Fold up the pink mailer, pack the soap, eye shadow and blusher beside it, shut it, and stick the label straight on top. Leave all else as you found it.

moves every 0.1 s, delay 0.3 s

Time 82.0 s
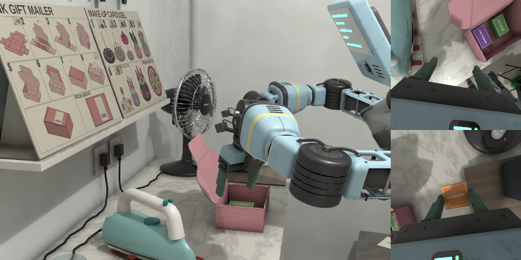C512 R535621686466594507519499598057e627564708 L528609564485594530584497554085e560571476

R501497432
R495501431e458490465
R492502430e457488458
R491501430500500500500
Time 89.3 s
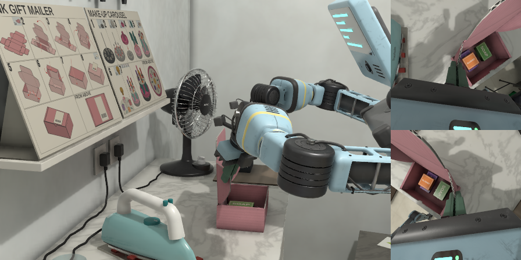C512 R536607643457586474453503588002e621565705 L524609585471586541579497562002e555570488

R504505486500536508500 L510505513504464508500
R502508488500529513500 L508508511506471512500
R502511491501520517500 L506511508507481517500
R501514495503510521500e486528493 L503514504507490521500e500507519
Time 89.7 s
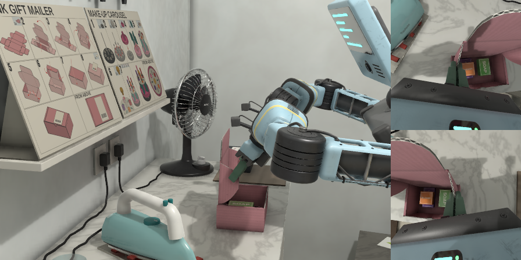C512 R538608639445583496493500600002e615564701 L528609588451583525546500589002e553567500

R499516498505503523500e492533497 L500516502507497523500
R496517500506500525500e494531496 L496517502506500525500
R494518500507500525500e492528493 L494518502506500525500
R492519501507500525500e491530490 L492519503507501526500
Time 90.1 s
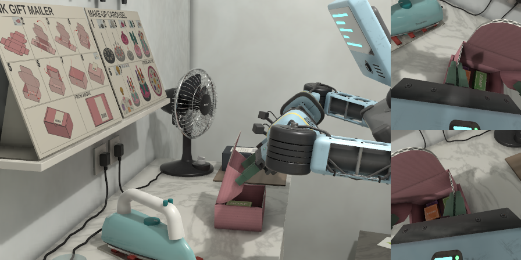C512 R540612634427565522532505595002e606569695 L532613592424564508509497600002e553569514

R490518501507500524500e491530490 L491519504506501525500e502529515
R493513500505500516500e494520492 L493513503504501516500e501524509
L497505502502501506500
L500501502
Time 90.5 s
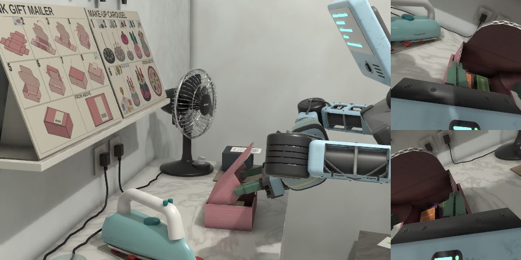C512 R538619634408531525529510595002e604582694 L530620592406530512510492599002e553575520

hold
L500501502
R498500500502500500540
R500499499502500500540
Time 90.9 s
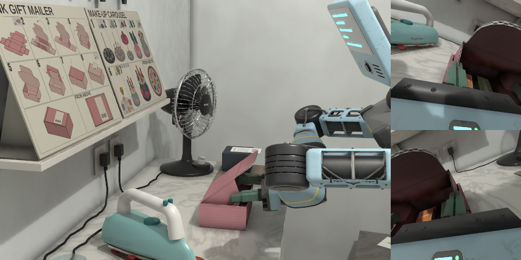C512 R537623634405516526528511595002e603587692 L528623592402516513512491599002e553581522

R511497497501500500540
R527495492501500500527e498503497
R527492497506496493500e506489508
R512488509516487482500e524464524
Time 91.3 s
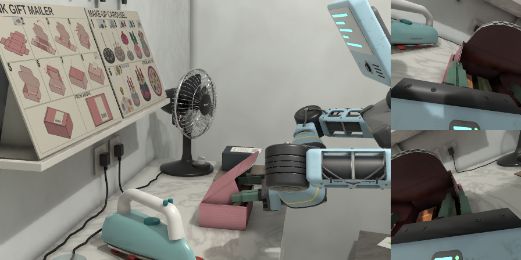C512 R537623634405516526528510596025e602587692 L528623593402516514512491599002e553581522

R501485520524481475500e540446534
R500483524526478473500e549443532 Le500501500
R507482523525478473500
R516481521524480473500
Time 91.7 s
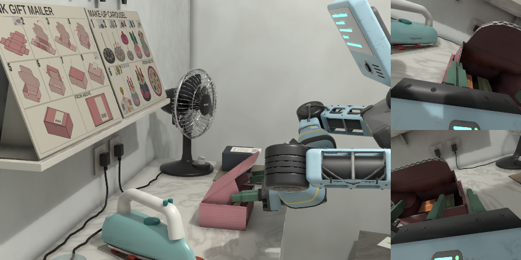C512 R546619634405525520519496598052e607581696 L528623593402516514513491599002e553581522

R518479516523479476500
R507474506522476480500
R495471498521474483500
R490469493521473485500e496474488
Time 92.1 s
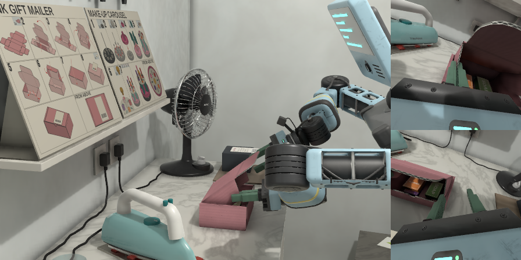C512 R549611644417555507480460589052e627560707 L528623593402516514512491599002e553581522

R490468491520473487500e489487490
R487472485518476489500e476496488
R480481475514480491500e461500480
R472490463510485493500e449506473
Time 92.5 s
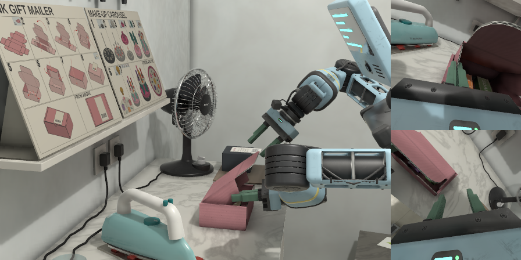C512 R549599644432574499440445558052e633547705 L528623593402516514512491599002e553581522

R467498455506490495500e445511467
R475506455503495498500e455506466
R493513460502498500500
R508520471
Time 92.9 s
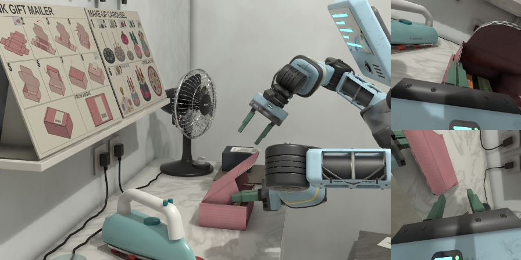C512 R541589634444583497420446525052e618547697 L528623593402516514512491599002e553581522

R516529485
R512536496
R501540501
R497530502
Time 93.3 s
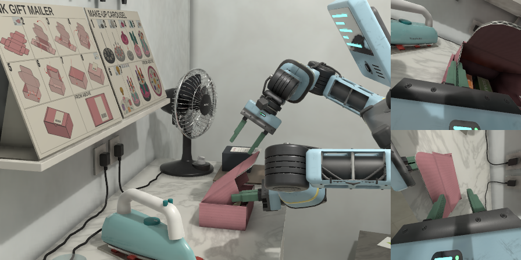C512 R536594616446584497417447519052e604549686 L528623593402516514513491599002e553581522

R503507500e501499501
R508494499
R505494500
hold
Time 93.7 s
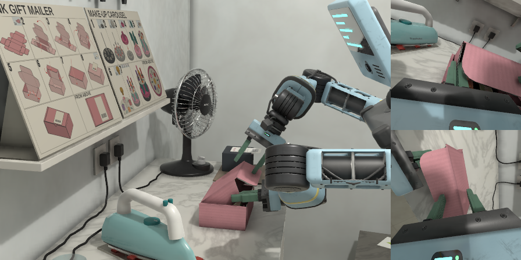C512 R538608615445584497417447519051e602555687 L528624593402515514512491599002e553582523

hold
L501499500500500500540
L506499499500500500540
L521497497500500500540
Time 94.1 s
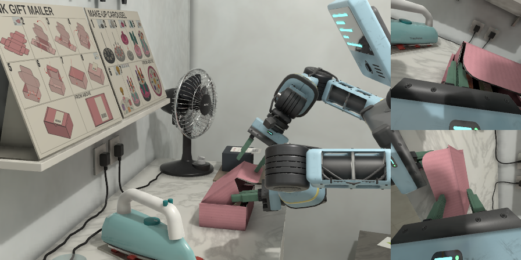C512 R540606615445584497417447519051e603553687 L528624593402516514512491599002e553581522

L532495493500501498534e501499505
L522493483502508490500e496475476
L504491471504514481500e496456439
L494491465504516475500e503456413
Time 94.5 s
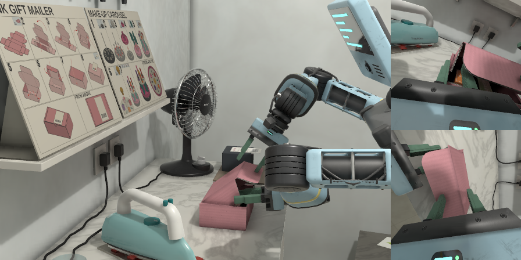C512 R540606615446584497417447519051e603553687 L532623592402516514512491599035e553582523

L491493468504517473500e514468406
Re500499500 L489493473503516473500e524485408
Re500499500 L482494483502513474500e524492434
L474499497500509476500
